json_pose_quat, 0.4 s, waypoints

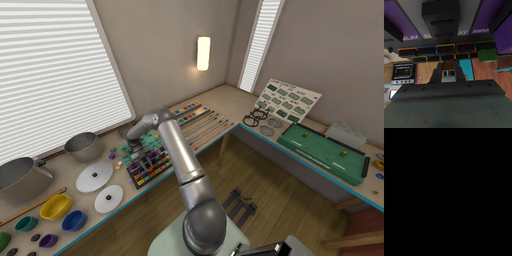R 477 35 54, -76 1 -65, -1 -100 0, 27. Base. Camera -5 97 772, 56 -47 -68, -65 -76 0
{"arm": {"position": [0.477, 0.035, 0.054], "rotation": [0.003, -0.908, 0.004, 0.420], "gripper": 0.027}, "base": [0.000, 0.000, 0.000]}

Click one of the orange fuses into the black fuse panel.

{"arm": {"position": [0.477, 0.036, 0.042], "rotation": [0.001, -0.907, 0.000, 0.420], "gripper": 0.000}}
